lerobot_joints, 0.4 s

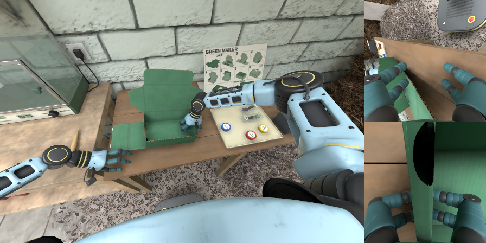R joints 89 35 -120 90 96 -50 -39, 481 -130 0, 0 19 -98, -1 98 19, 3, tips 19 -11 107, 19 8 106, -19 8 107, -19 -11 107. L joints 35 82 -68 117 119 -45 -82, 345 202 50, 1 -71 -71, -1 71 -71, 66, tips 19 41 126, 19 -41 126, -19 -41 126, -19 41 126. Torso joints 705. Base. Head -12 54. Camera 123 -13 595, 57 -12 -81, -21 -98 0
{"right_j1.pos": 88.6, "right_j2.pos": 34.8, "right_j3.pos": -120.0, "right_j4.pos": 89.8, "right_j5.pos": 96.3, "right_j6.pos": -50.3, "right_j7.pos": -39.3, "right_grip.pos": 3, "right_thumb_x.pos": 18.6, "right_thumb_y.pos": -11.1, "right_thumb_z.pos": 107.1, "right_index_x.pos": 18.6, "right_index_y.pos": 8.2, "right_index_z.pos": 106.2, "right_middle_x.pos": -18.6, "right_middle_y.pos": 8.3, "right_middle_z.pos": 106.7, "right_ring_x.pos": -18.6, "right_ring_y.pos": -10.7, "right_ring_z.pos": 106.7, "left_j1.pos": 34.7, "left_j2.pos": 82.2, "left_j3.pos": -67.9, "left_j4.pos": 117.0, "left_j5.pos": 118.5, "left_j6.pos": -44.8, "left_j7.pos": -82.1, "left_grip.pos": 59, "left_thumb_x.pos": 18.7, "left_thumb_y.pos": 41.3, "left_thumb_z.pos": 126.1, "left_index_x.pos": 18.6, "left_index_y.pos": -41.3, "left_index_z.pos": 125.7, "left_middle_x.pos": -18.6, "left_middle_y.pos": -41.3, "left_middle_z.pos": 125.7, "left_ring_x.pos": -18.6, "left_ring_y.pos": 41.2, "left_ring_z.pos": 126.0, "t1.pos": 704.5, "forward.pos": 0.0, "left.pos": 0.0, "turn_left.pos": 0.0, "pan.pos": -12.0, "tilt.pos": 54.0}

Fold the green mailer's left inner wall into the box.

{"right_j1.pos": 87.9, "right_j2.pos": 34.8, "right_j3.pos": -120.0, "right_j4.pos": 89.2, "right_j5.pos": 96.6, "right_j6.pos": -50.0, "right_j7.pos": -39.8, "right_grip.pos": 0, "right_thumb_x.pos": 18.6, "right_thumb_y.pos": -2.1, "right_thumb_z.pos": 99.8, "right_index_x.pos": 18.6, "right_index_y.pos": -3.7, "right_index_z.pos": 96.3, "right_middle_x.pos": -18.6, "right_middle_y.pos": -3.9, "right_middle_z.pos": 95.8, "right_ring_x.pos": -18.6, "right_ring_y.pos": 2.7, "right_ring_z.pos": 96.0, "left_j1.pos": 39.4, "left_j2.pos": 74.2, "left_j3.pos": -64.9, "left_j4.pos": 106.4, "left_j5.pos": 118.0, "left_j6.pos": -52.5, "left_j7.pos": -79.7, "left_grip.pos": 60, "left_thumb_x.pos": 18.6, "left_thumb_y.pos": 41.9, "left_thumb_z.pos": 125.9, "left_index_x.pos": 18.6, "left_index_y.pos": -41.2, "left_index_z.pos": 125.8, "left_middle_x.pos": -18.6, "left_middle_y.pos": -40.5, "left_middle_z.pos": 125.3, "left_ring_x.pos": -18.6, "left_ring_y.pos": 40.8, "left_ring_z.pos": 126.0, "t1.pos": 704.1, "forward.pos": 0.0, "left.pos": 0.1, "turn_left.pos": 0.0, "pan.pos": -12.0, "tilt.pos": 54.0}
